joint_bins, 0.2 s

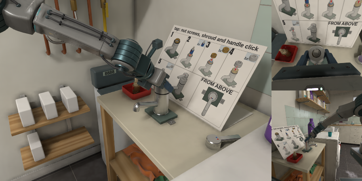R joints -46 52 -77 113 110 44 100, 671 -82 901, 73 -10 -68, -14 -99 -1, 56. Torso joints 398. Base. Camera 97 -405 1235, 70 54 -47, 61 -80 -1

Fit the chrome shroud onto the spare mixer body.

129 129 129 128 130 128 127 107 128 128 128 128
